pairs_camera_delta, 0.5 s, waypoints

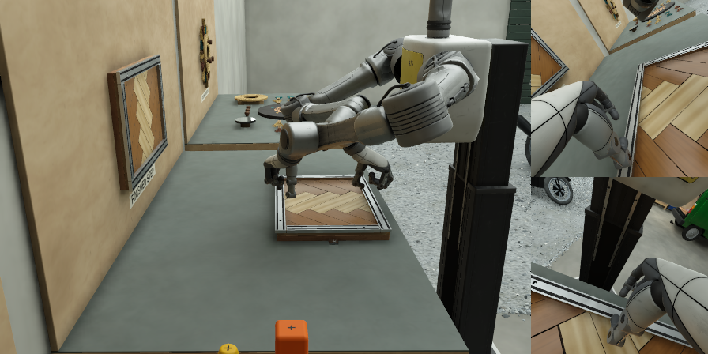R 310 33 1488, -2 85 53, 99 9 -10, 21, tips 15 25 122, 17 76 123, 7 48 75, -11 44 68. L 51 42 1382, 5 88 47, 48 39 -79, 20, tips 16 -26 122, 17 -76 124, 7 -47 80, -11 -43 71. Base. Camera 579, -2 -95 -32

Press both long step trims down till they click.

R: position x=-3 y=-7 z=-7 rotation rx=-12.1 ry=+25.4 rz=-3.5 grip=+1 thumb thumb_x=+0 thumb_y=+0 thumb_z=+0 index index_x=+0 index_y=+0 index_z=+0 middle middle_x=+0 middle_y=+0 middle_z=+4 ring ring_x=+0 ring_y=+0 ring_z=+4 | L: position x=-9 y=-14 z=+91 rotation rx=+7.4 ry=+0.0 rz=+10.3 grip=+1 thumb thumb_x=+0 thumb_y=+0 thumb_z=+0 index index_x=+0 index_y=+0 index_z=+0 middle middle_x=+0 middle_y=+0 middle_z=+0 ring ring_x=+0 ring_y=+0 ring_z=+0 | base forward=+0 left=+0 turn_left=+0.0
